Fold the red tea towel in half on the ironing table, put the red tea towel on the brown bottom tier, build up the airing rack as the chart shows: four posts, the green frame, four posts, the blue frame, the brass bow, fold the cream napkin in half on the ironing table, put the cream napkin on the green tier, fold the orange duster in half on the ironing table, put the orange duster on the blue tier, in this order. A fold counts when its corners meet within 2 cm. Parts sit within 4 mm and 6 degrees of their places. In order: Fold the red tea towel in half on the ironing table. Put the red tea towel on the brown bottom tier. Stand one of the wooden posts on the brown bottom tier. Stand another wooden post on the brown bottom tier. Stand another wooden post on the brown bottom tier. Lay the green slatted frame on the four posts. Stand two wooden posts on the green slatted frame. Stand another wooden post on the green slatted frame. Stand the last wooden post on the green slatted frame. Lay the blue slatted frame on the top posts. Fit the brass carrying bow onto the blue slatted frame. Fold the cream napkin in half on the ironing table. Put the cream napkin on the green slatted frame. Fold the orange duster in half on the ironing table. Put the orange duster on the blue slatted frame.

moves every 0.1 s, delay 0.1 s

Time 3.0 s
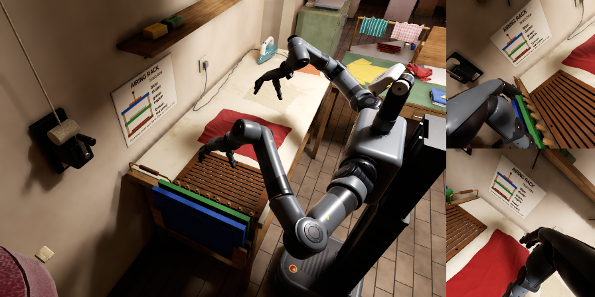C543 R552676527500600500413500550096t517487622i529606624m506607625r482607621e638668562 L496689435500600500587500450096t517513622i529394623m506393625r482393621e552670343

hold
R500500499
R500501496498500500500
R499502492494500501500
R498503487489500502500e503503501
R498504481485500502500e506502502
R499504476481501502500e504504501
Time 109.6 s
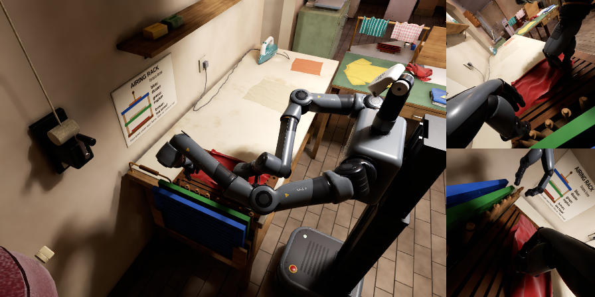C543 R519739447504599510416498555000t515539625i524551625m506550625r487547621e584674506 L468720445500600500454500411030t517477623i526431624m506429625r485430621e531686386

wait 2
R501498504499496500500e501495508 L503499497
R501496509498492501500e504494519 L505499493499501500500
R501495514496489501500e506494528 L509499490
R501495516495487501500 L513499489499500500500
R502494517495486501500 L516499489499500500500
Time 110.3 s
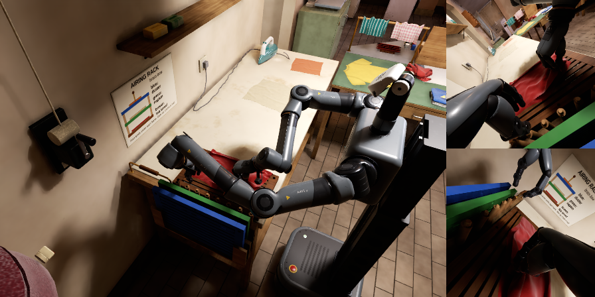C543 R519737450503600507411499546000t515539625i524551625m506550625r487547621e586671513 L470720442500600499454499411030t517477623i526431624m506429625r485430621e532687381

R502495516496486501500t503522492i499487495m500493497 L518500488499500501500
R502494516497486501500t504525490i499486494m500492496 L520499489499500501500
R502495515497487500500t504523491 L522500490498500500500
R502496513498489500500t503520493i499488496m500493497 L523500492498500500500
R501497512500490500500t503519494i499489496m500494497 L524501493
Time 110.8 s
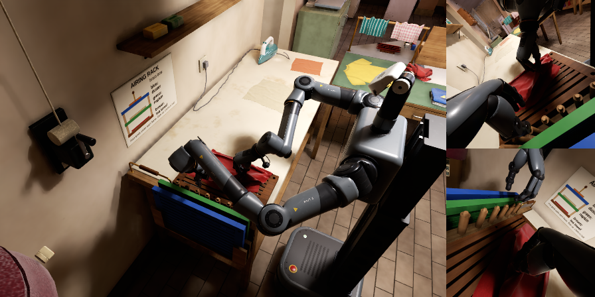C543 R520734460500600500402500519000t515539625i524551625m506550625r487547621e594670532 L481720435498600496454495411030t517477623i526431624m506429625r485430621e538689365

R501497511500491500500 L524501494499500500500
R502497510500492500500 L523501496499500500500
R502497509500493500500 L524502497499500500500e510496481
R501498510500493500500e508493509 L524502497499500500500
R501497509500493500500e508493509 L524502498499500500500
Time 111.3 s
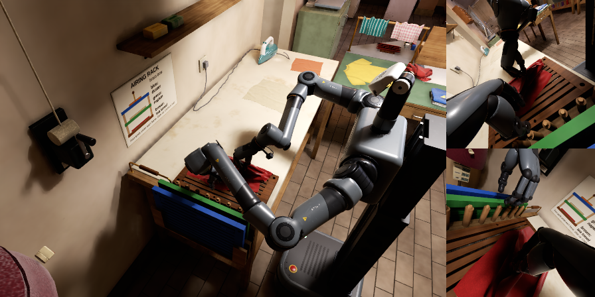C543 R521733465500600500400500504000t515538625i524550625m506550625r487547621e598669537 L493720433497600494454493411030t517477623i526431624m506429625r485430621e543688356

R501497508500493500500t503521493i499489496e508495509 L524501498499500500500
R502498508499493499500t503519493 L525503499
R501498508500493500500 L524503500499500500500
R501498507500493500500 L524503501
R501499507500492500500 L524503502499501500500
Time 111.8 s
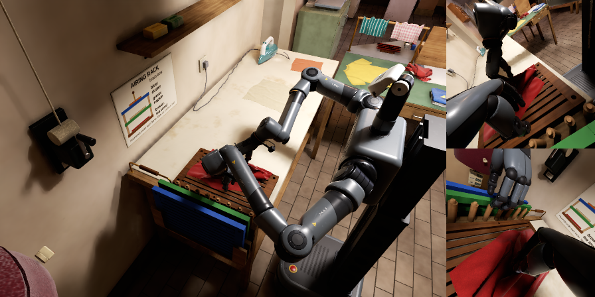C543 R522732470500600500401500489000t515538625i524550625m506550625r487547621e603666542 L508722432496600492454491412030t517477623i526431624m506429625r485430621e550685346

R501499506500491500500 L523504503498501501500
R501499504500491500500 L523505505
R501499503500492500500 L522508507499500500500
R500499501500493500500 L519510510
R500500500500495500500 L517512511
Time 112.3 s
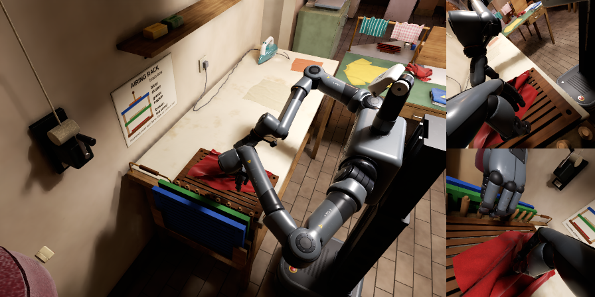C543 R522731472500600500403500474000t515538625i524550625m506550625r487547621e606665545 L519725434495599489454488412030t517477623i526431624m506429625r485430621e552684343

R500500500500497500500 L515515511
R500500501500498500500 L513517511
R500500500500498500500 L513518511
R500500500500498500500 L512518512
R500500500500498500500 L510517512
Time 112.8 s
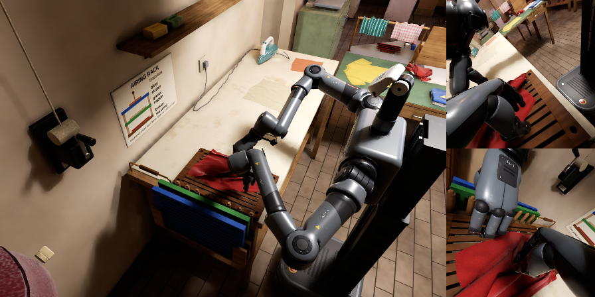C543 R522731472500600500405500468000t515538625i524550625m506550625r487547621e606665545 L528734440495599489454488412030t517477623i526431624m506429625r485430621e552690345

R500500500500498500500 L508516511
R500500500500498500500 L507514509
L506511507
L504507505
L502503503
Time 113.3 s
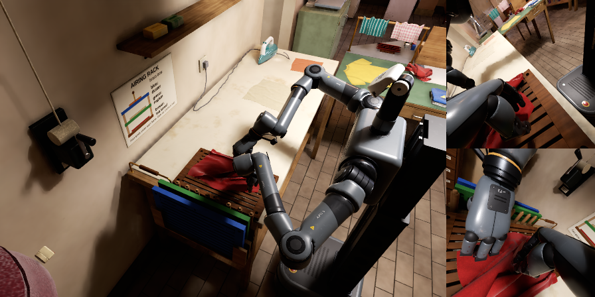C543 R522731472500600500406500465000t515538625i524550625m506550625r487547621e607665545 L532742445495599489454488412030t517477623i526431624m506429625r485430621e551694347

hold
L500500500
hold
L500501500
L499505500
L499509500
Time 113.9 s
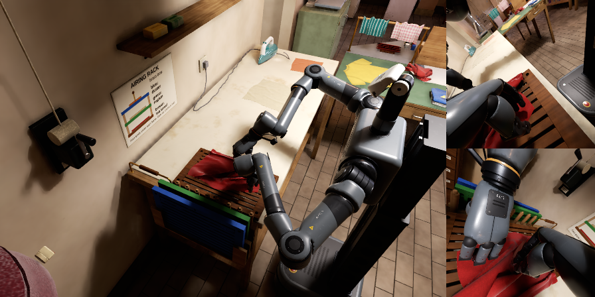C543 R522731472500600500406500465000t515538625i524550625m506550625r487547621e607665545 L532743446495599490454488412030t517477623i526431624m506429625r485430621e551695347

L499510500
L500509500
L500506500
hold
hold
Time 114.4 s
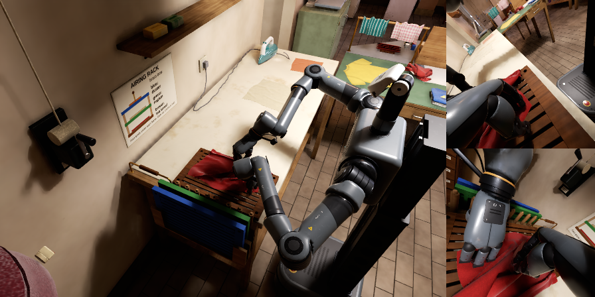C543 R522731472500600500406500465000t515538625i524550625m506550625r487547621e607665545 L532747446495599490454488412030t517477623i526431624m506429625r485430621e551697348

hold
hold
L500500500
L500501500
L500502500
hold
L500501500
L500502500i500499501
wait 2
R500500500 L500501500
Li500498500
Li500497500
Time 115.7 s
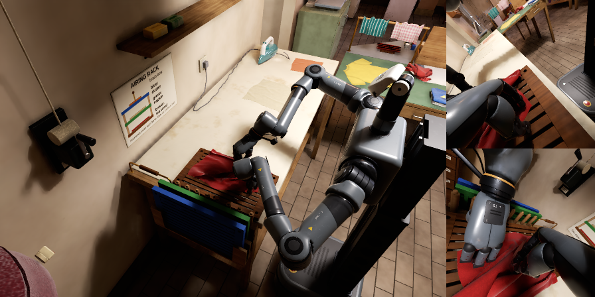C543 R522731472500600500406500465000t515538625i524550625m506550625r487547621e607665545 L532747446495599490454489412030t517477623i525431625m506430625r485430621e551697348

hold
Li500497501
hold
L499501498
L498501496
L498501494
L497501493
L497501493
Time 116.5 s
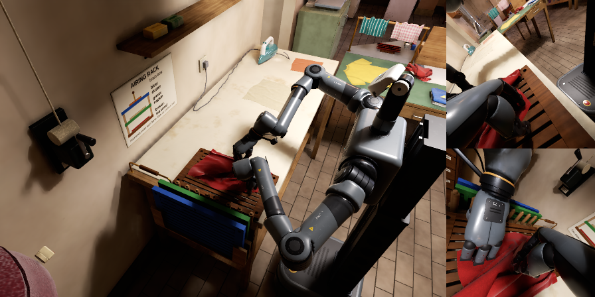C543 R522731472500600500406500465000t515538625i524550625m506550625r487547621e607665545 L531747445495599490454489412031t517477623i526428625m506430625r485430621e552696347

L497501494i500501500
L497501494
L497501494
L497501493i500502499
L497500493
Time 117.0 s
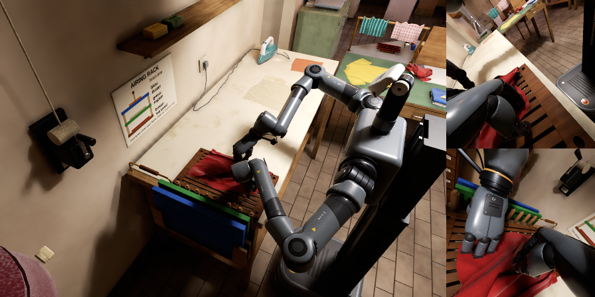C543 R522731472500600500406500465000t515538625i524550625m506550625r487547621e607665545 L530747442495599490454489412031t517477623i526429625m506430625r485430621e553695345

L497500494
L497501494
L497500494
L498501494
L498501494m500501500
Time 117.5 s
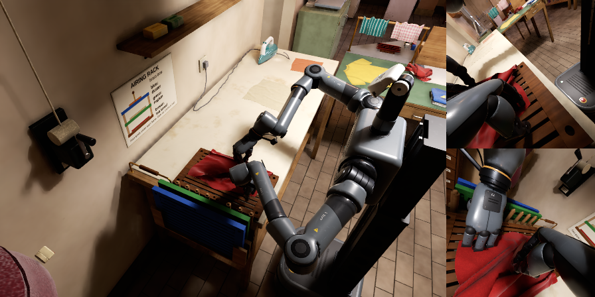C543 R522731472500600500406500465000t515538625i524550625m506550625r487547621e607665545 L528747438495599490454489412031t517477623i526430624m506430625r485430621e554693343

L498501494
L497501494
L497501494
L497501494
L497501493i500504500
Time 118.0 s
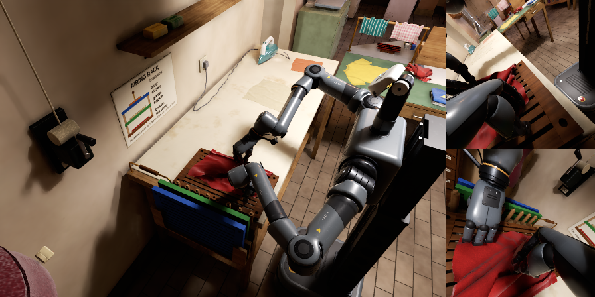C543 R522731472500600500406500465000t515538625i524550625m506550625r487547621e607665545 L527747435495599490454489412032t517477623i526426625m506430625r485430621e556691341

L496501492
L497501493i500504500
L497501494
L497500494
L498500496i500499500m500499500
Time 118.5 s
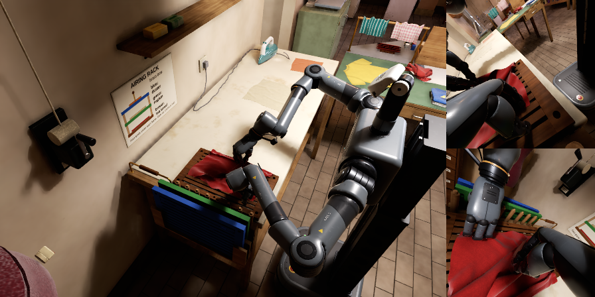C543 R522731472500600500406500465000t515538625i524550625m506550625r487547621e607665545 L525748432495599490454489412029t517477623i525432625m506431624r485429621e557690340

hold
L500500499i500498500
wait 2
Li500499500
L500499500
L500494500
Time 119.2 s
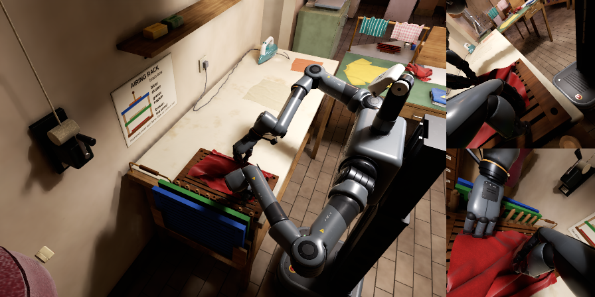C543 R522731472500600500406500465000t515538625i524550625m506550625r487547621e607665545 L525747431495599490454488412030t517477624i526430624m506430624r485429621e557689340

L500488500
L501482501
L500478501
L498476501
R500500500500502500500 L496477502
